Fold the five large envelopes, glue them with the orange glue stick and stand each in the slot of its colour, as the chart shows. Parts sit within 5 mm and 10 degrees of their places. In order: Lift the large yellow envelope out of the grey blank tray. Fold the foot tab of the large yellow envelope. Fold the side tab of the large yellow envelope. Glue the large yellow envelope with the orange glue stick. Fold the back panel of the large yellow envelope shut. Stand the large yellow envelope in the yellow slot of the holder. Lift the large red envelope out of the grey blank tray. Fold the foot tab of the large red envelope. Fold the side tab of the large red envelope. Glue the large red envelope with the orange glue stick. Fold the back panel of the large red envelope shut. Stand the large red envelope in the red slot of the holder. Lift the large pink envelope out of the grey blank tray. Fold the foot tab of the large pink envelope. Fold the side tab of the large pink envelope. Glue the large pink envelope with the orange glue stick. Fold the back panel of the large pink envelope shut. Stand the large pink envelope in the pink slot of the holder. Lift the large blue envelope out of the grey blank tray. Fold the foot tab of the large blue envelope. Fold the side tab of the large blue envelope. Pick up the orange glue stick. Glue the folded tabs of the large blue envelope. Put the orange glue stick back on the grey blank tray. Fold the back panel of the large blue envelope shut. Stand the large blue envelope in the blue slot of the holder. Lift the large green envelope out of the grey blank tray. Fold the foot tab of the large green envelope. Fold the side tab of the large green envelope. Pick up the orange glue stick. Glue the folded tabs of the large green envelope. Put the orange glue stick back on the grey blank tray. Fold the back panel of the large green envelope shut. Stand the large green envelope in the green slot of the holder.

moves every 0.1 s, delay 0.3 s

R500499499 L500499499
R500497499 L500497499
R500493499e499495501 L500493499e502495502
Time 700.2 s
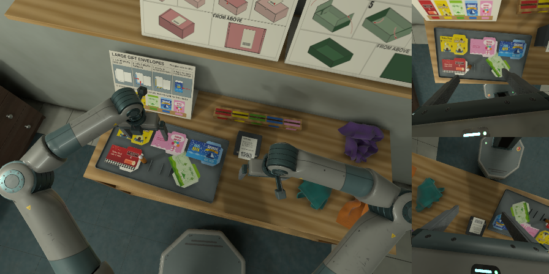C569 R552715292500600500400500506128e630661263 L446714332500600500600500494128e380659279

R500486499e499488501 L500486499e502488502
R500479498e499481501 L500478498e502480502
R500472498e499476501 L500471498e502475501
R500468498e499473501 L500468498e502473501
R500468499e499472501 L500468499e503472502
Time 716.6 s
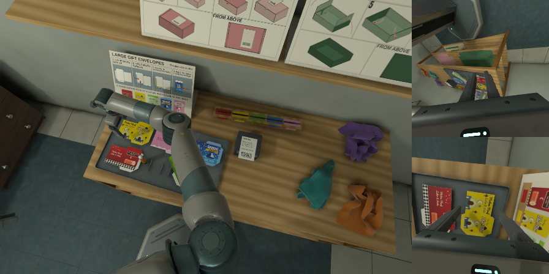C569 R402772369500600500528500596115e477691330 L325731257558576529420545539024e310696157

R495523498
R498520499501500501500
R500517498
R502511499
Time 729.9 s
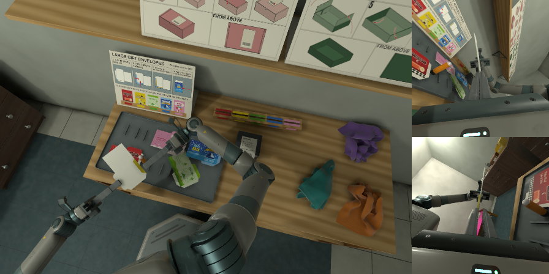C569 R440738306424511436487594531012e556726293 L416737292576490564513406469000e330727173

R476501473e489513489
R485490483e495506495
R494484491e501499500
R499482495
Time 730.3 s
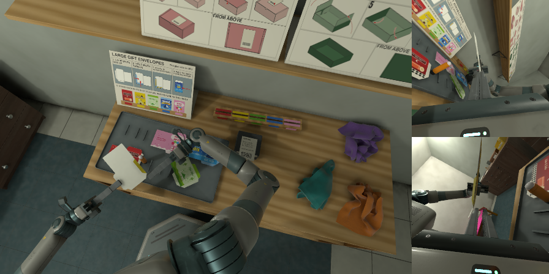C569 R441745296424511436487594531012e558729286 L416737292576490564513406468000e330727173

R500486496
R500491499
R497495502
R494497506
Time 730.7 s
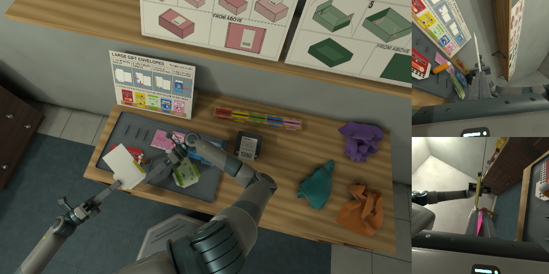C569 R437742292424511436487594532012e557730285 L416737292576489564513406468000e330727173

R492497509
R491497510
R493498508
hold
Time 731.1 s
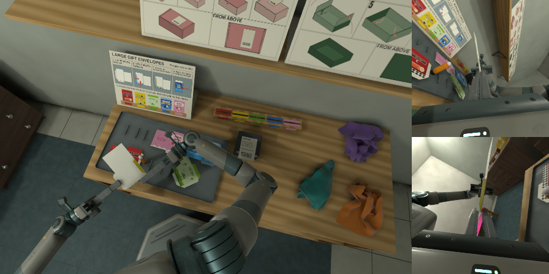C569 R436740293424511436487594531012e557730286 L416737292576489564513406468000e331727173

hold
hold
R500499499500501500487
hold
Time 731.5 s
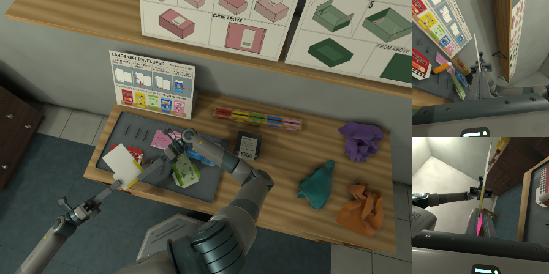C569 R434739295424511436487594531012e554730288 L416737292576490564513406469000e331727173

hold
R501500499501500500500
hold
hold
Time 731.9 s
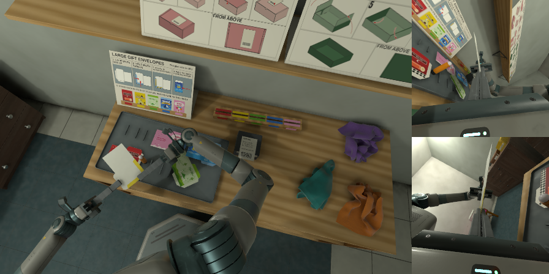C569 R433739295424510436487594531001e554730288 L416737292576490564514406469000e330727173

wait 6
R500501499500500499514
hold
hold
hold
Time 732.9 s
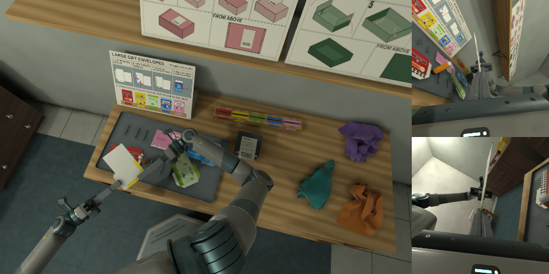C569 R433739295424510436486594531001e554730288 L416737292576490564514406469000e330726173

R510498507
R526494520
R537497532505501502508
R537504538512502506500
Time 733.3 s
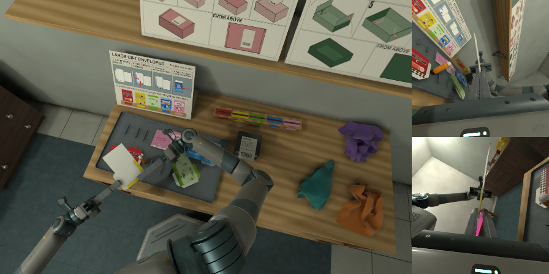C569 R433739295424511436487594531014e554730288 L416737292576490564513406468000e330727173

R527517538521502511513
R514529537530503516500
R502538535537503518513
R494542532541503519500
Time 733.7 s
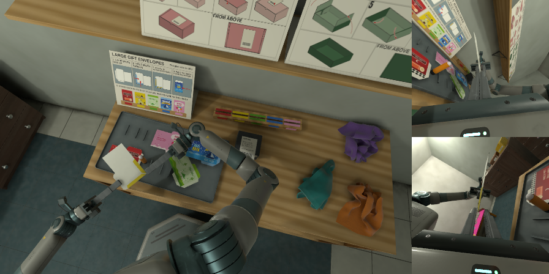C569 R443739304423512437485592536022e559726290 L416737292576490564513406468000e330727173

R488543530543502519506
R483543528543502518500
R479543525544502517500
R475542524544502517500
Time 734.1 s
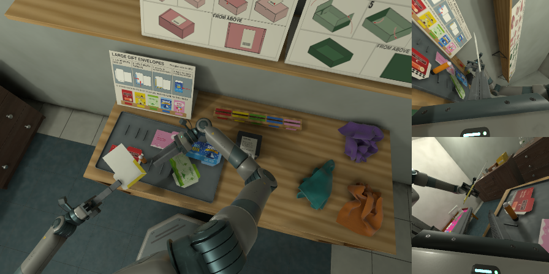C569 R445750316418519446471568567049e556729288 L416737292576490564513406469000e330727173

R477535518537501513500
R484522511524501508500
hold
hold
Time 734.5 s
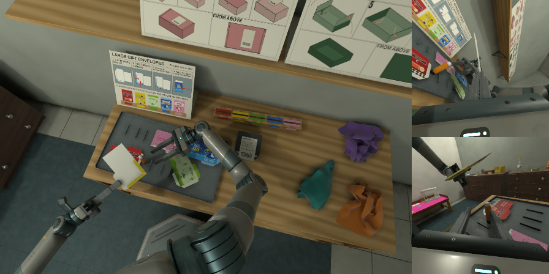C569 R439764325412524458463522590055e547735285 L416737292576490564513406469000e330727173

hold
hold
R490504495
R479508491
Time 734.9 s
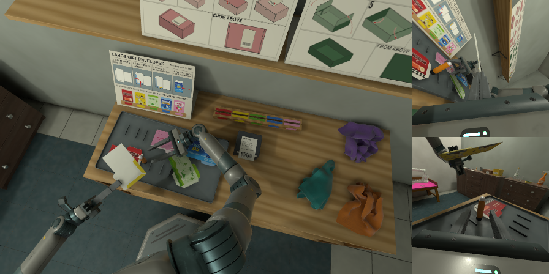C569 R435770328410526464463500593055e543738283 L416737292576490564513406468000e330727173

R471511488
R470511488
R473509488
R479507490
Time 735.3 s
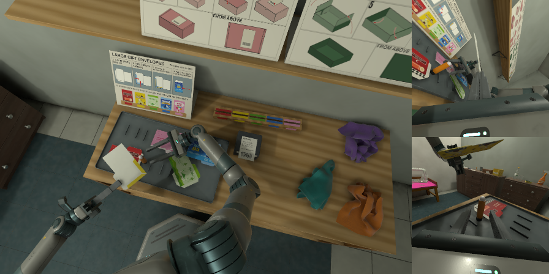C569 R432771327410526464463500593055e542738283 L416737292576490564513406468000e330727173

R486503493
hold
hold
hold
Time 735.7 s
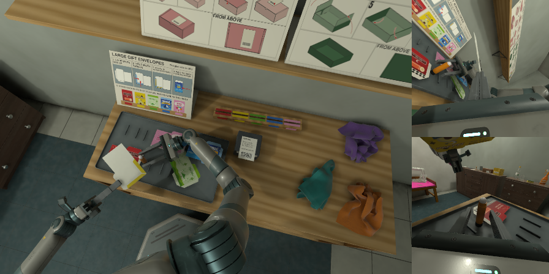C569 R423774323410526464463500593055e536741282 L416737292576489564513406468000e330727173

R500499499500500501460
R500499499500500501460
R501500499500500500463
hold
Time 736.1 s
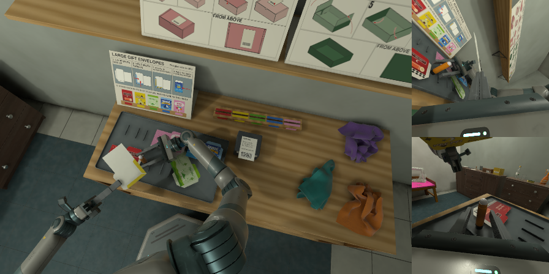C569 R421775323410526464463500593055e535741282 L416737292576489564513406468000e330727173

hold
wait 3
R502485499498500499500e502499501
R505470499494500498500
R513457499482501494500
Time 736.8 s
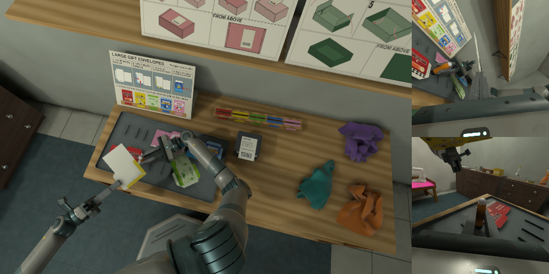C569 R421775323410526464463500593022e534741281 L416737292576489564513406468000e330727173

R521454497469502490500
R527454495458503485500
R529455493453504483500
R528457490451503481500
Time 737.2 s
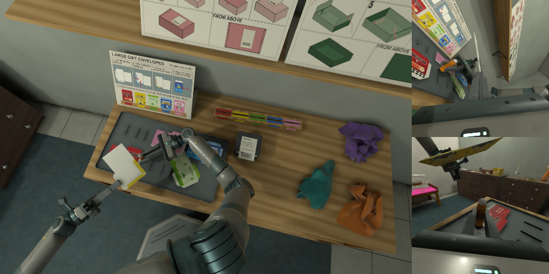C569 R424766323411526462464512593022e537740282 L416737292576489564513406468000e330727173

R526459488450503479500
R523461486450502478500
R520463485450502477500
R517465483451501476500
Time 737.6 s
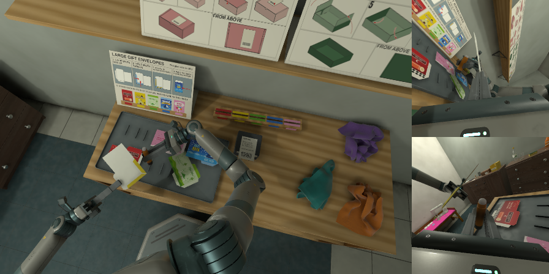C569 R433752320414521454476563574022e547734288 L416737292576489564513406468000e330727173

R515466482452501475500e517482511
R513468480452500474500e516483510
R511469478452499474500
R508471476453499473500
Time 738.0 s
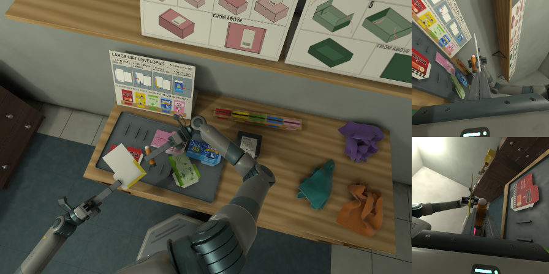C569 R439740316417515446499596528022e555727292 L416737292576489564513406468000e330727173

R505473474453498472500
R503475473454497471500
R501476471454496471500
R499477470455496470500
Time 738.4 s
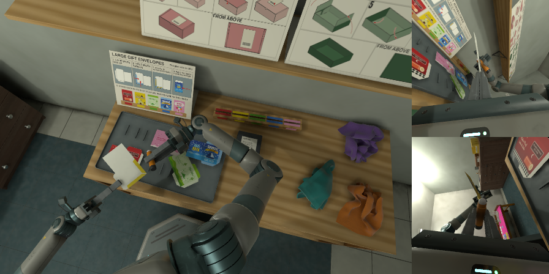C569 R442730309421508439528593476022e560721295 L416737292576489564513406468000e330727173

R498480471457496471500
R498486478469497479500
hold
hold
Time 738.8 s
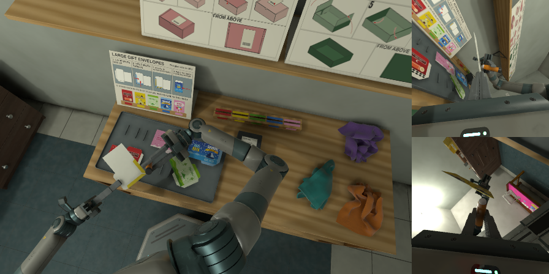C569 R442723300425500434555555438022e564715299 L416737292576489564513406468000e330727173

R500498498498499499500
hold
hold
hold
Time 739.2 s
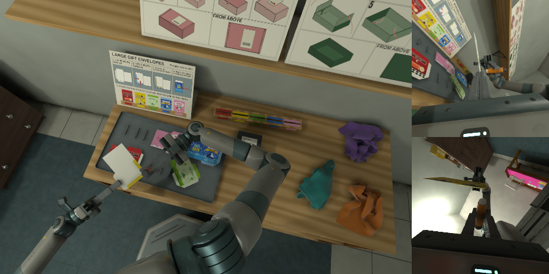C569 R442720296426497433563533430022e566713300 L416737292576490564513406468000e330727173

R489506492
R479512488
R477518490
R483520497
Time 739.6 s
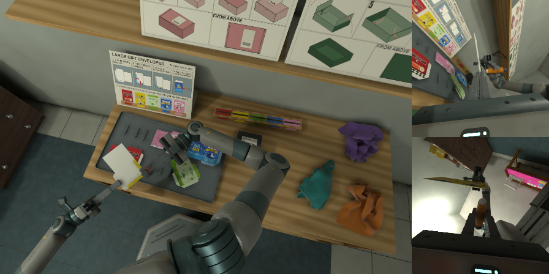C569 R442720296427497432563532430022e565713300 L416737292576490564513406468000e330727173

R487513506
R487504511
R485496515
R484492517501501500500
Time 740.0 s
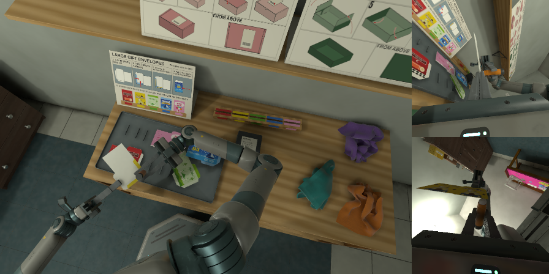C569 R435726294427496432563533430022e560717300 L416737292576490564514406469000e330727173

R484491518
R484491517
R485491517
R485492516
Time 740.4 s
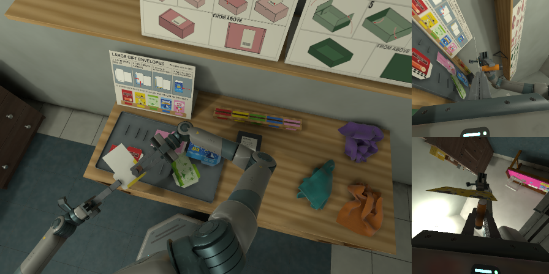C569 R431725298427497432563533430022e555718303 L416737292576491564514406469000e330726173

R489494511
R494495505
R500492498
R506488491
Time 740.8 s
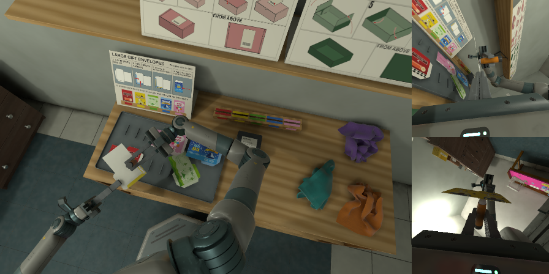C569 R425722304426497432563533430022e549718307 L416737292576491564514406469000e330726173

R514492482
R522499473
R527507466e529502478
R529512464
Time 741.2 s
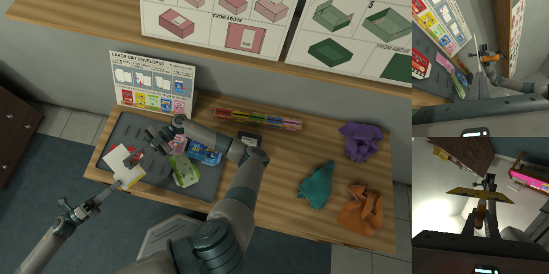C569 R425720304426497433563533430022e549717308 L416737292576490564514406469000e330726173

R521514473
R512514486
R503513497
R498512501
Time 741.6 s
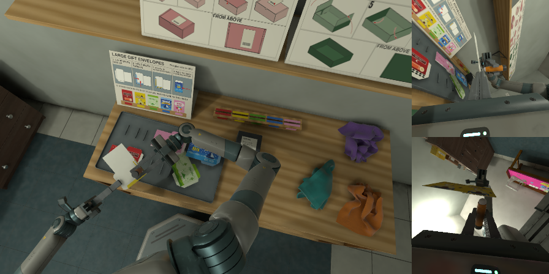C569 R434722294426497433563533429022e558717302 L416737292576489564513406468000e330727173

R492509497
R487506491501500499500
R483503485
R482502483501500498500
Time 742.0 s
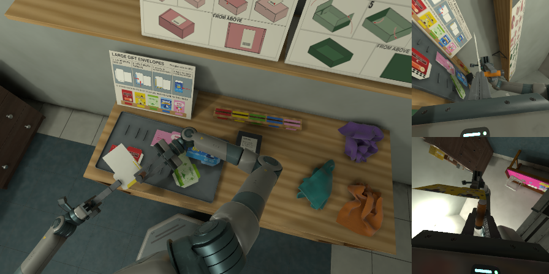C569 R435727292426496432563533430022e560718299 L416737292576490564514406469000e330727173

R481502483
R481502483501501499500
R480502482501501499500
R480502482
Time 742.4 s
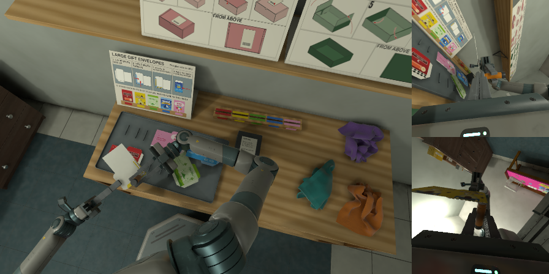C569 R430728288426498432563533430022e557720299 L416737292576491564515406469000e330726173

R480502482501501499500
R482502483
R487502488501500499500
hold
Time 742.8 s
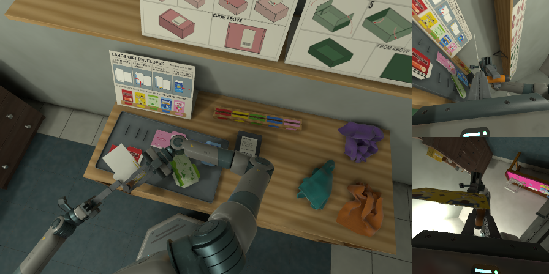C569 R423728283426499433563533430022e554722299 L416738292576491564515406469000e330726173

R497501497
hold
hold
R506491500
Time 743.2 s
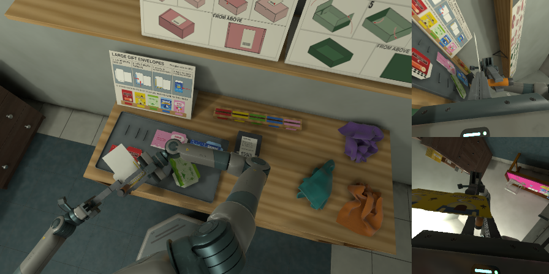C569 R419729279426501433564533430022e551724299 L415738292576491564515406469000e330726173

R514482504
R528478519499500501500
R541481534499499502500
R549485544499499504500
R550490547503499506500
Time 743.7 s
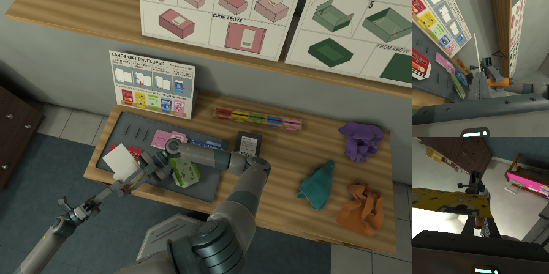C569 R421727279426501433564533430022e552723300 L416737292576490564514406468000e330726173

R540499544513501512500
R527508538526503519500e506502493
R515517532536504525500e497511490
R507523528542504528500
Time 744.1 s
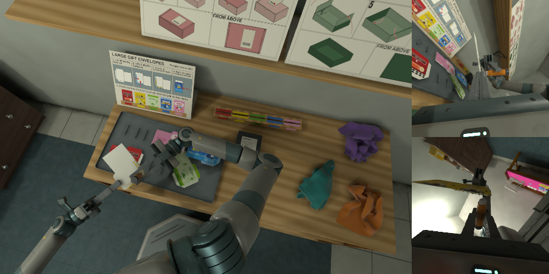C569 R435722292426499433563535430022e561716301 L416737292576490564513406468000e330727173

R502526526545503529500
R499527525546503528500
R496528523547502528500
R494529521547502527500
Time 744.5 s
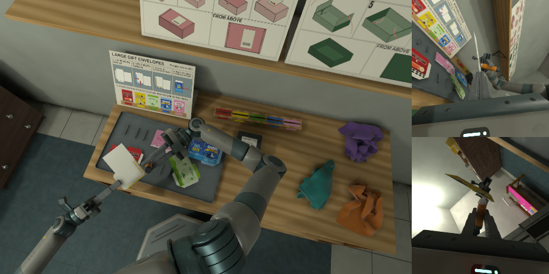C569 R442726304424503435548570447022e562717298 L416737292576490564513406468000e330727173

R491530519548501526500
R489530517548501526500
R486530515549500525500
R484531514549499524500
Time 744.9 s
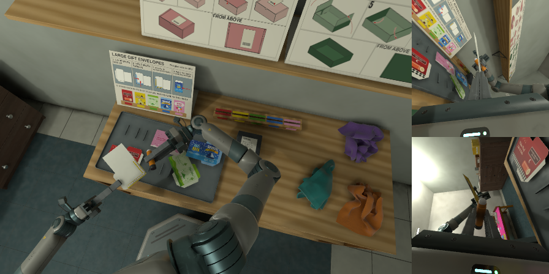C569 R441735312420510441519598491022e558723295 L416737292576490564513406469000e330727173

R481532513550498523500
R479533511550497522500
R476534509550497521500
R474534507550496520500
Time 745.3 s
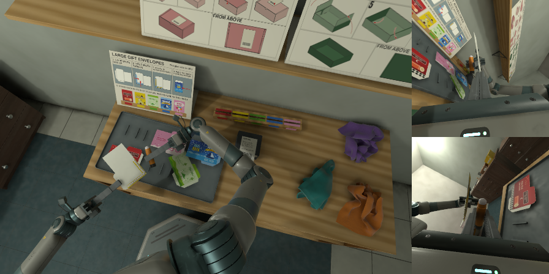C569 R437745318416516449491589544022e552729291 L416737292576490564513406469000e330727173

R473535505550496519500
R473535504547496516500
R479536502535497512500e475516486
R487535501522498507500e478512489
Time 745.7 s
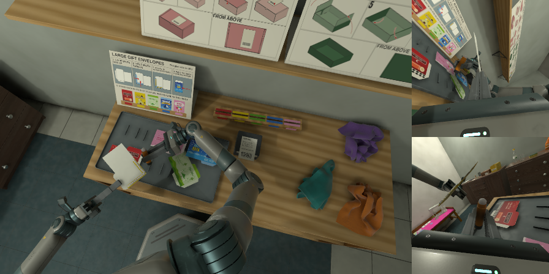C569 R429757321413522457471548583022e544736287 L416737292576490564513406469000e330727173

R494530500
R498522500
R500513500
R501506499501500500533
